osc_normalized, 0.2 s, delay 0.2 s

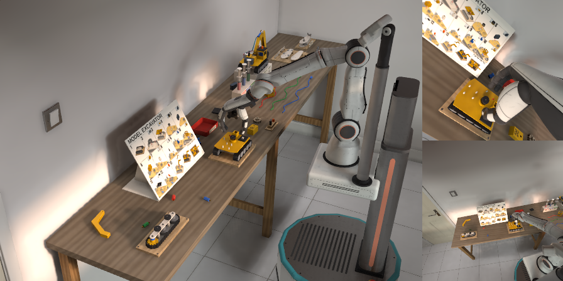R 561 128 133, 0 0 -100, 100 -3 0, 64, tips 21 24 176, 34 109 178, 9 109 177, -14 57 93, -30 56 84. Base. Camera -154 2231 1447, 31 -79 -53, -93 -37 0

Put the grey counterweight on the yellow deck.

[-0.001, 0.001, 0.000, 0.000, 0.000, 0.000, 0.07, 0.000, 0.000, 0.000, 0.000, 0.000, 0.000, 0.000, 0.000, 0.000, 0.000, 0.000, 0.000, 0.000, 0.000, 0.000, 0.006, -0.090, 0.000]
